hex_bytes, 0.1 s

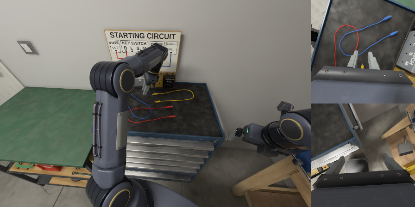R 332 412 208, 14 94 31, 91 0 -42, 110. L -62 447 549, -34 94 -7, -19 0 98, 28. Base. Head 25 45. Camera 560, 0 71 71, 100 0 0

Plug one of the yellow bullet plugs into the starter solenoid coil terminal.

8008008008008008000007FC803800800800800BDD7CE811776800800
